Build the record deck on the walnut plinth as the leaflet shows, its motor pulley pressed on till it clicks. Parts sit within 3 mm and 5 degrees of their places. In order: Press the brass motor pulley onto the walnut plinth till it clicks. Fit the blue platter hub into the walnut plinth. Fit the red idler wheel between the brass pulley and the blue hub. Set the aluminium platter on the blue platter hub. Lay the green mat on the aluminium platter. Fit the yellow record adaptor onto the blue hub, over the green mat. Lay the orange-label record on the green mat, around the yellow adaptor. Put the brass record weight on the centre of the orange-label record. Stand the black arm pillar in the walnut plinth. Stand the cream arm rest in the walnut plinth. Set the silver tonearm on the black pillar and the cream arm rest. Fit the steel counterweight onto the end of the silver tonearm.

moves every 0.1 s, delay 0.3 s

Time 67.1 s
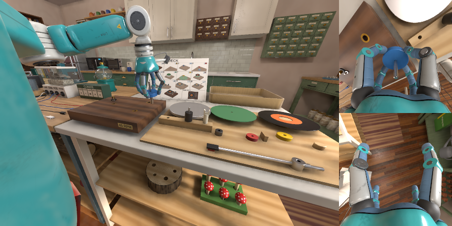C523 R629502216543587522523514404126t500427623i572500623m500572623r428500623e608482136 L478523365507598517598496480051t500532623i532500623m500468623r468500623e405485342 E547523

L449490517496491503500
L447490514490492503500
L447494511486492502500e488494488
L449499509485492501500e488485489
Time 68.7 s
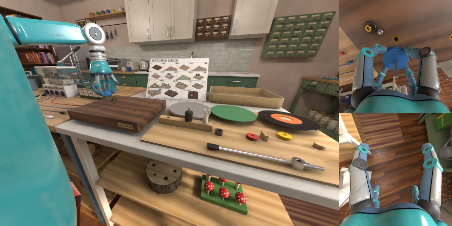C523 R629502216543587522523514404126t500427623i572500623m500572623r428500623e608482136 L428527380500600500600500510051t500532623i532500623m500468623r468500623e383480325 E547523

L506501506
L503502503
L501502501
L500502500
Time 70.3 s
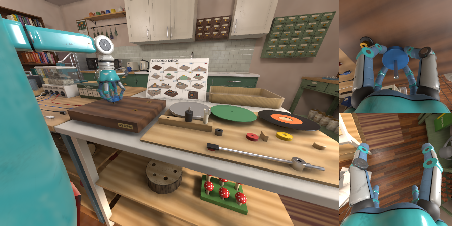C523 R629502216543587522523514404126t500427623i572500623m500572623r428500623e608482136 L432535385500600500600500510051t500532623i532500623m500468623r468500623e386481329 E547523

Lt500492497i487500496m500513496r513500496
L500499500t500497499i495500499m500504499r504500499
L500497500t500501500i501500500m500499500r499500500
L500493500t500502500i502500500m500498500r498500500
L500486499t500503500i503500500m500497500r497500500
L500480499t500504500i504500500m500496500r496500500
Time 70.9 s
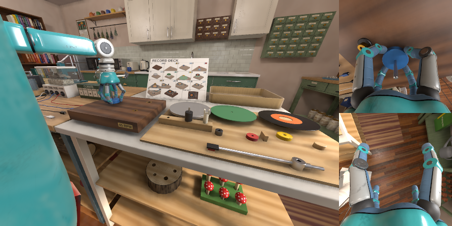C523 R629502216543587522523514404126t500427623i572500623m500572623r428500623e608482136 L432537385500600500600500510052t500533623i533500623m500467623r468500623e386482329 E547523

L499472500t500505500i506500500m500494500r494500500
L501465500t500504500
L512462500504501499500t500503500
L526465499509501497500
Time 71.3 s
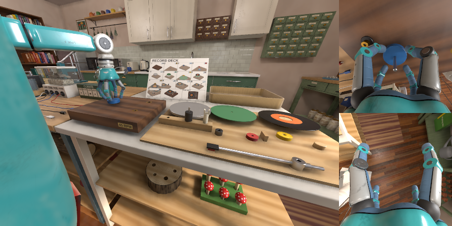C523 R629502216543587522523514404126t500427623i572500623m500572623r428500623e608482136 L432532385500600500600500510059t500536623i536500623m500464623r464500623e386479329 E547523

L540477499513500496500
L548489499515500496500
L552498499516501495500
L553502498516501494500
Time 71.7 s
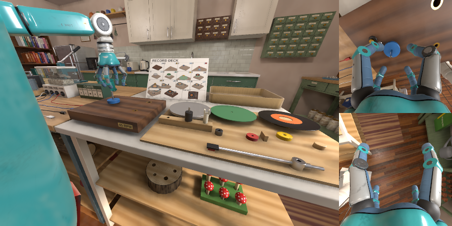C523 R629502216543587522523514404126t500427623i572500623m500572623r428500623e608482136 L438517385503600507600497509067t500540623i540500623m500460623r460500623e387474329 E547523

L551503496515501494500e517490513
L550503494514501494500e520512517
L551504491511501494500e523533521
L552504488507502494500
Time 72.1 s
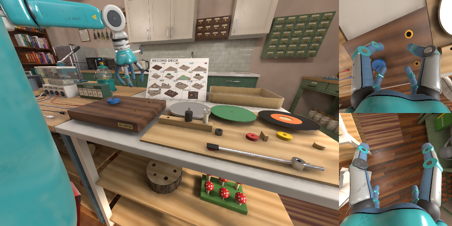C523 R629502216543587522523514404126t500427623i572500623m500572623r428500623e608482136 L463515384511594533599487505068t500540623i540500623m500460623r460500623e394467335 E547523

L551502484503503494500
L549502481500503494500
L548502478498503494500
L547502476497502494500
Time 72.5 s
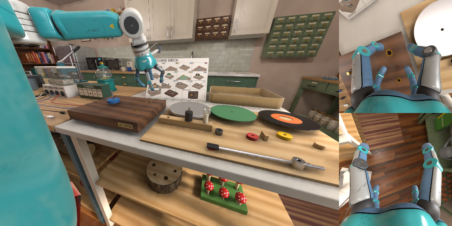C523 R629502216543587522523514404126t500427623i572500623m500572623r428500623e608482136 L486517380520587545597478501068t500540623i540500623m500460623r460500623e407481343 E547523

L545502474497502494500
L544502473497503494500
L543503472497503495500
L542503471496503495500
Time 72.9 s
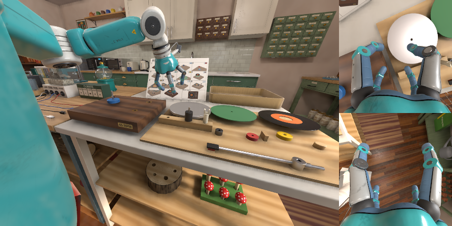C523 R629502216543587522523514404126t500427623i572500623m500572623r428500623e608482136 L504519371528587542595470499068t500540623i540500623m500460623r460500623e420490347 E547523

L542502470494503495500
L542502470492503495500
L541503469490504495500
L540503468489504495500e536515491
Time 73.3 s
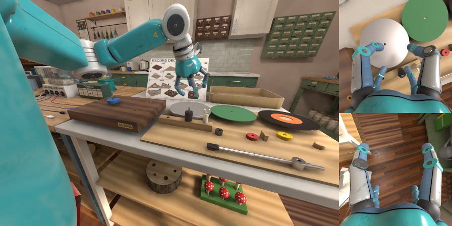C523 R629502216543587522523514404126t500427623i572500623m500572623r428500623e608482136 L526521357537586534592462497068t500540623i540500623m500460623r460500623e442499349 E547523

L540504468489504495500
L539505468490504495500
L536510468491503495500
L533515471492503495500
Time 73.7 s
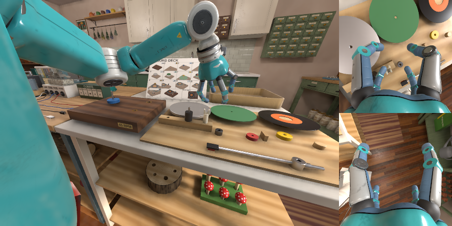C523 R629502216543587522523514404126t500427623i572500623m500572623r428500623e608482136 L545524342544588518589455499068t500540623i540500623m500460623r460500623e458505345 E547523

L525520478494503495500
L516524486496502495500
L507522493497501496500
L502517497
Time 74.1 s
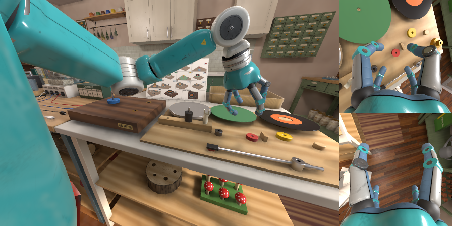C523 R629502216543587522523514404126t500427623i572500623m500572623r428500623e607482136 L560530329551586504586449500068t500540623i540500623m500460623r460500623e468511339 E547523

L500508499
L499502500
hold
hold
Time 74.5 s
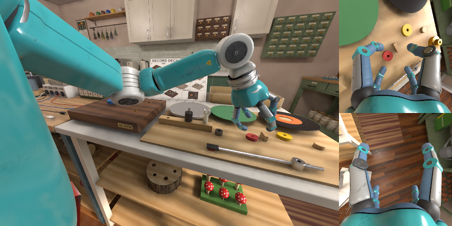C523 R629502216543587522523514404126t500427623i572500623m500572623r428500623e608482136 L564538326554584501584446501068t500540623i540500623m500460623r460500623e467515337 E547523

Lt500509500i493500500m500507500r507500500
Lt500515501i489500500m500508503r510500500
Lt500518500m500512500
Lt500524496m500519495
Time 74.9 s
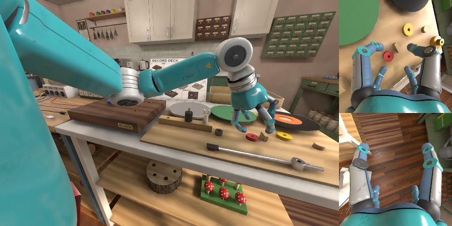C523 R629502216543587522523514404126t500427623i572500623m500572623r428500623e608482136 L564539326554584501584446501069t500542623i539500623m500461623r461500623e467515337 E547523

Lt500526492i498500500m500519494
Lt500521492m500518492
Lt500515494m500517491
Lt500510496m500516490
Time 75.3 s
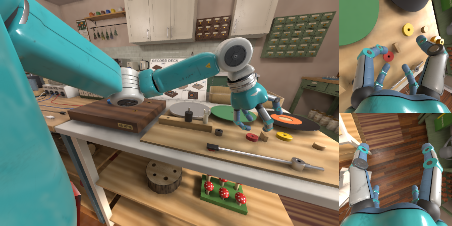C523 R629502216543587522523514404126t500427623i572500623m500572623r428500623e608482136 L563539326554584501584446501078t500570620i530500623m500479621r469500623e467515337 E547523

Lt500508497m500515489
Lt500508496m500514488
Lt500508495m500513487
Lt500508495m500511486
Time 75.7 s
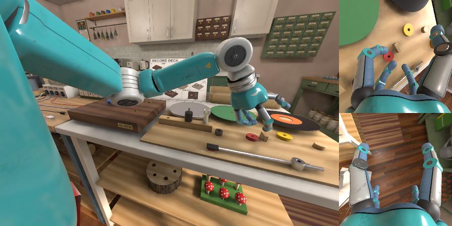C523 R629502216543587522523514404126t500427623i572500623m500572623r428500623e608482136 L563539326554584501584446501076t500585614i530500623m500496611r470500623e467515337 E547523

L499499499m500508489
L498503500t500505496m500507489
L498508500t500506495m500506489
L498513501t500505495m500504490
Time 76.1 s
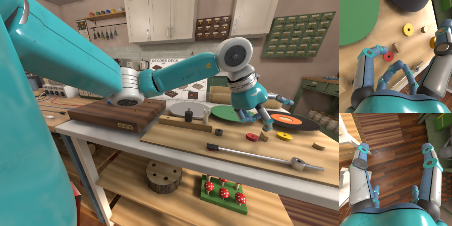C523 R629502216543587522523514404126t500427623i572500623m500572623r428500623e608482136 L563539326554584501584446501071t500595609i530500623m500511596r470500623e467515337 E547523

L498515500500499500500m500502492
L498515500m500500494
L499513500
L499510500t500501499
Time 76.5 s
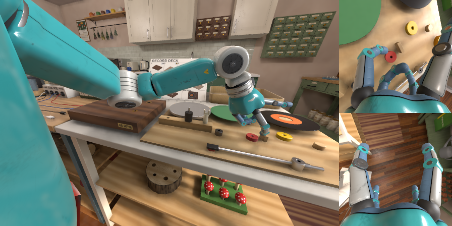C523 R629502216543587522523514404126t500427623i572500623m500572623r428500623e607482136 L563544327554584501584446501071t500602603i530500623m500518584r470500623e466517336 E547523

L499506499
L499502499
hold
L500499500t500499501
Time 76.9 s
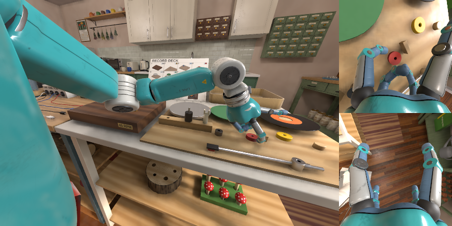C523 R629502216543587522523514404126t500427623i572500623m500572623r428500623e608482136 L562550327554584501584446502072t500602602i530500623m500517579r470500623e464520335 E547523

hold
hold
L500500499t500501499
L500501499t500501499
hold
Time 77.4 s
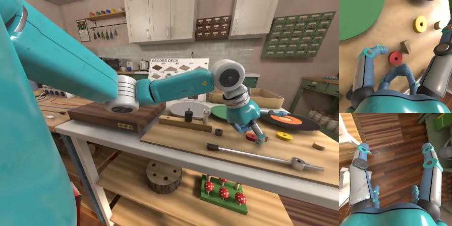C523 R629502216543587522523514404126t500427623i572500623m500572623r428500623e608482136 L562550327554584501584446502071t500602603i530500623m500517579r470500623e464520335 E547523

L500499500
Lt500499501
hold
Li492500500r508500500
Lt500501500i494500502r506500502
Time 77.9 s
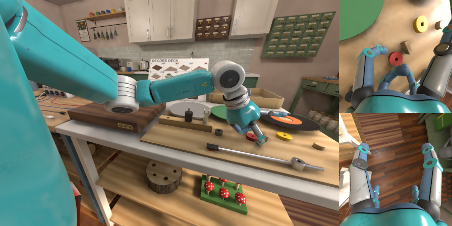C523 R629502216543587522523514404126t500427623i572500623m500572623r428500623e608482136 L563551327554584501584446502071t500602603i530500623m500517579r470500623e464520334 E547523

Li492500501r507500501
Li491500500r509500500
Lt500499500i490500498r510500498
Lt500500499i489500497r511500497
Lt500502498i487500496r512500496
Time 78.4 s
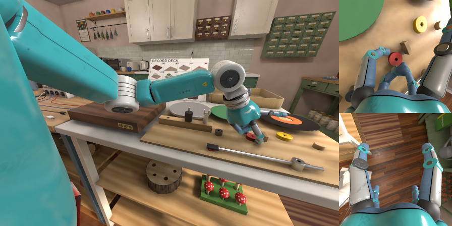C523 R629502216543587522523514404126t500427623i572500623m500572623r428500623e608482136 L563551327554584501584446502071t500602603i524500625m500517579r476500624e464520335 E547523

Lt500505496
Lt500505496
Lt500501499
Lt500499501
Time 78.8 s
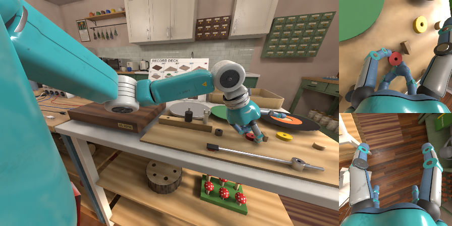C523 R629502216543587522523514404126t500427623i572500623m500572623r428500623e608482136 L563551327554584501584446502071t500601603i520500625m500517579r480500624e464520335 E547523

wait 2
L500493499
L499485499
L497474502500499500500
L493467506500498501500e501490507
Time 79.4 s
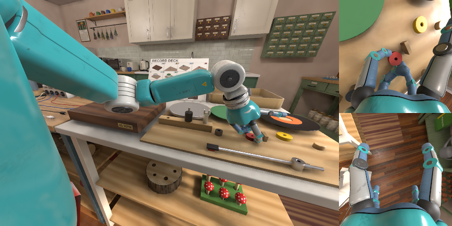C523 R629502216543587522523514404126t500427623i572500623m500572623r428500623e608482136 L563551327554584501584446502071t500601604i520500625m500517579r480500625e464520335 E547523

L484465513501496502500
L474467521503495502500
L466474528506494503500
L462482531508494504500
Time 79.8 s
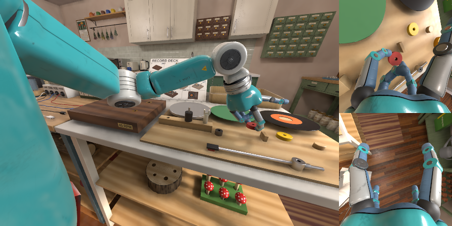C523 R629502216543587522523514404126t500427623i572500623m500572623r428500623e608482136 L561539329553584502584446504071t500601604i520500625m500517579r480500625e465517337 E547523

L460489532509494505500
L459493533511493506500
L458495532512494506500
L457495531512495507500
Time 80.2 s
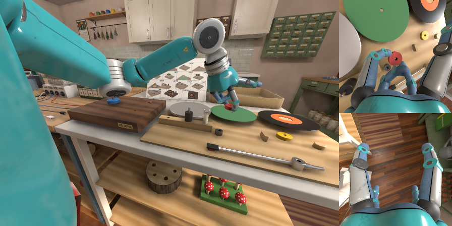C523 R629502216543587522523514404126t500427623i572500623m500572623r428500623e608482136 L546529342549586515586450506071t500601604i520500625m500517579r480500625e455510343 E547523

L457495530509497507500
L457495530506498506500
L455495529505499506500
L455495528504500507500e461483496
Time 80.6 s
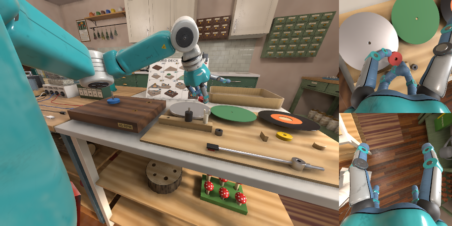C523 R629502216543587522523514404126t500427623i572500623m500572623r428500623e608482136 L527527357538586534590457505071t500601604i520500625m500517579r480500625e441503347 E547523

L454496527504502508500e462481494
L454496526505503508500
L453495525505503508500
L452495523504504509500
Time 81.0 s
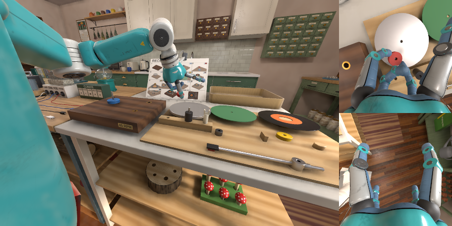C523 R629502216543587522523514404126t500427623i572500623m500572623r428500623e608482136 L507526370530586541594466503071t500601604i520500625m500517579r480500625e423496347 E547523

L451496521504505510500
L450496520504506510500
L453496516502507509500
L457495512500507509500
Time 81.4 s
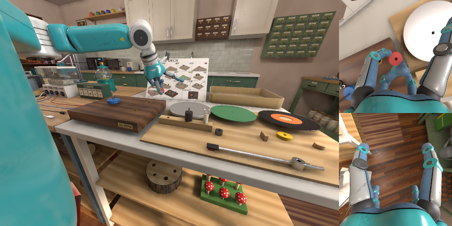C523 R629502216543587522523514404126t500427623i572500623m500572623r428500623e608482136 L487524381521587545598479495071t500601604i520500625m500517579r480500625e407484343 E547523

L462496509498507507500e497431481
L469498506494507503500e513423482
L473496506492506501500e516443485
L473495506491506500500e508471489
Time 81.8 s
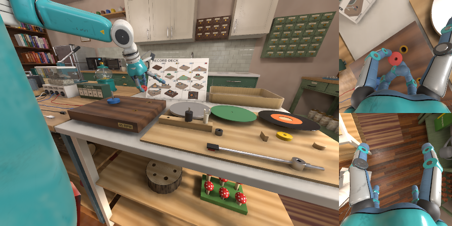C523 R629502216543587522523514404126t500427623i572500623m500572623r428500623e608482136 L465522389514588545598494482071t500601604i520500625m500517579r480500625e396456333 E547523

L469496506489509499500
L467496504486511498500
L468496503485512496500
L469497502486512495500
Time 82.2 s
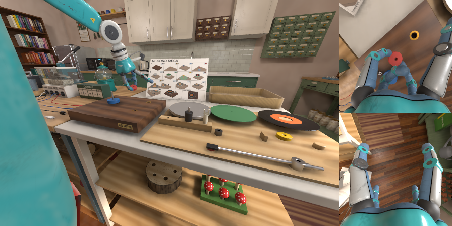C523 R629502216543587522523514404126t500427623i572500623m500572623r428500623e608482136 L453521391517594530596492472071t500601604i520500625m500517579r480500625e399439328 E547523

L469499502486512494500
L470500503486512494500
L471502503487512493500
L471504503488511492500
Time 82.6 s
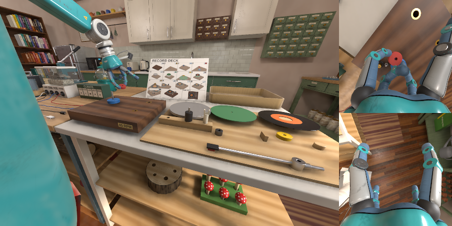C523 R629502216543587522523514404126t500427623i572500623m500572623r428500623e608482136 L440520393525596509590481461071t500601604i520500625m500517579r480500625e397441327 E547523

L473507503489511491500
L477511503489511491500
L484516502491509492500
L491518501493507494500
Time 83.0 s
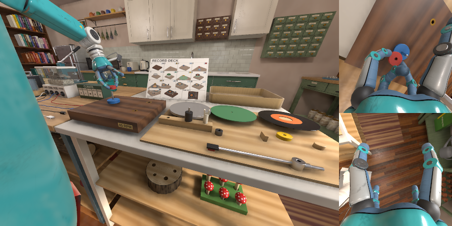C523 R629502216543587523523514404126t500427623i572500623m500572623r428500623e608482136 L427522394535593485579463452071t500601604i520500625m500517579r480500625e396452332 E547523

L496516500495505496500
L499513499496503498500
L499507499498501499500
hold
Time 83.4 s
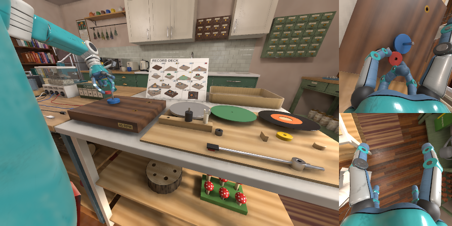C523 R629502216543587522523514404126t500427623i572500623m500572623r428500623e608482136 L421530394542585468567447449071t500601604i520500625m500517579r480500625e401473340 E547523

hold
hold
L504499502
L507499504
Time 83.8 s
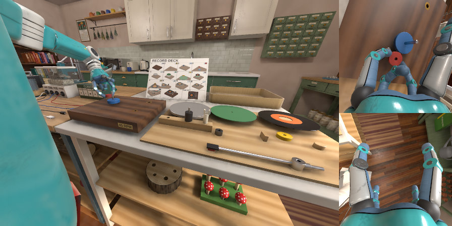C523 R629502216543587522523514404126t500427623i572500623m500572623r428500623e608482136 L421532394543584466566445449071t500601604i520500625m500517579r480500625e402476341 E547523

L508500505
L508501504501500500500
L506501502
L503500501
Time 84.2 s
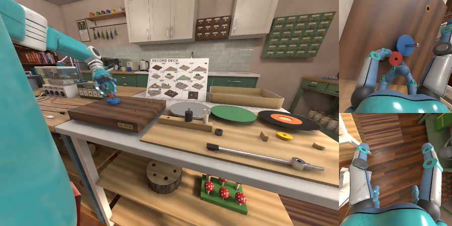C523 R629502216543587522523514404126t500427623i572500623m500572623r428500623e608482136 L423532395543584466566445449071t500601604i520500625m500517579r480500625e403476342 E547523

L501501500
L500502500
L500503500
L500504500
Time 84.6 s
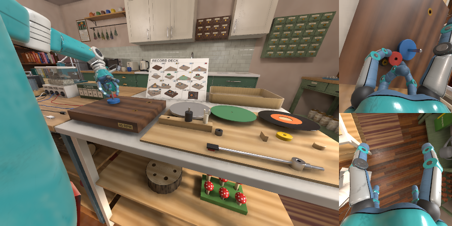C523 R629502216543587522523514404126t500427623i572500623m500572623r428500623e608482136 L426533396543584466566446449071t500601604i520500625m500517579r480500625e405477343 E547523

L499506499
L499509499
L499508500
hold
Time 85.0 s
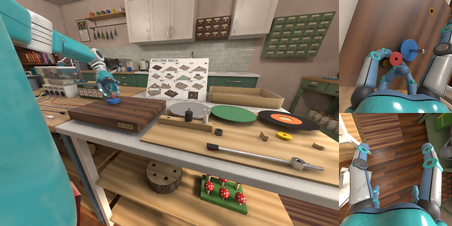C523 R629502216543587523523514404126t500427623i572500623m500572623r428500623e608482137 L426535396543584466566445449071t500601604i520500625m500517579r479500625e405479343 E547523

hold
hold
hold
hold
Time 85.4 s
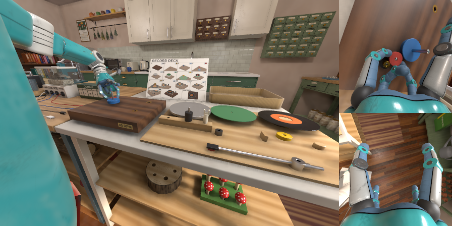C523 R629502216543587522523514404126t500427623i572500623m500572623r428500623e608482136 L426537396543584466566446449071t500601604i520500625m500517579r479500625e406480343 E547523

Lt500501499i509500500r491500500
Li507500500r492500500
Li507500499r492500499
Li504500499
Li501500499r499500499
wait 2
